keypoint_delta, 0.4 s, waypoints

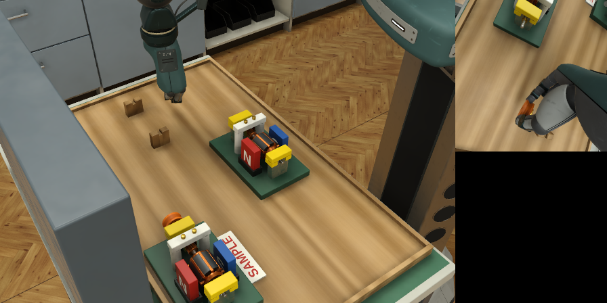R -119 587 810, -15 80 58, 19 60 -78, 14, tips 15 26 124, 15 66 125, 7 45 63. Base. Camera 665, -1 69 73, 100 1 0

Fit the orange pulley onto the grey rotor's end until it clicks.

R534484482529522475505500495t501512497i502488497m500500500 B500500500
